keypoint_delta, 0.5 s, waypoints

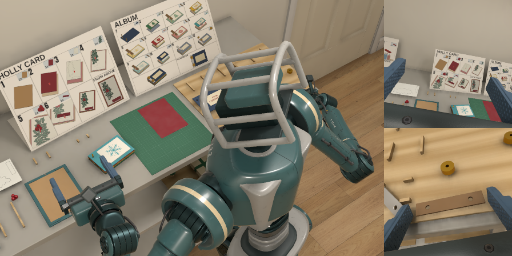R 379 1446 1424, -50 55 67, 80 -1 60, 101. L -244 961 705, -51 7 85, 86 -1 52, 110. Base. Camera 2287, 1 75 66, 100 -1 0

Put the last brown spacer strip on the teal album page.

R500496500514501510487500489 L500500500 B500500500
